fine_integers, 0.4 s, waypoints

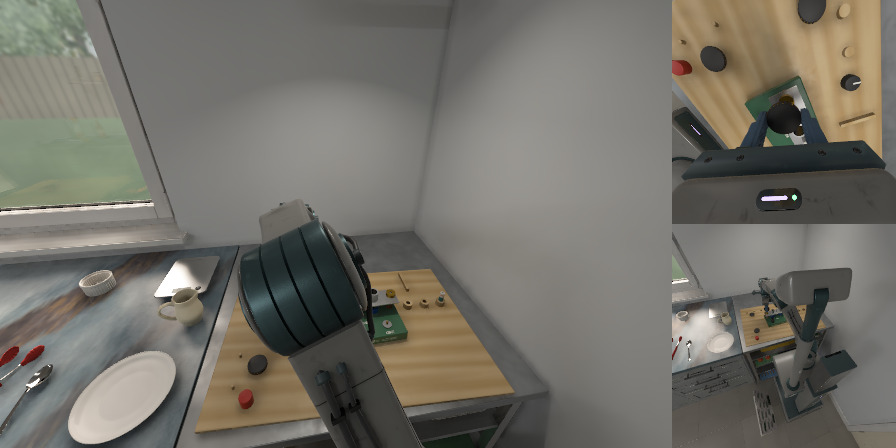R 528 152 1048, 0 0 -100, 95 -31 0, 47. Base. Camera 14 137 1539, 87 -13 -48, -14 -99 0
52841,15217,104819,-25454,-18385,-53,4666,0,0,0

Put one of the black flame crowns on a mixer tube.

53651,10172,104251,-25472,-18407,-27,3695,-1,1,2
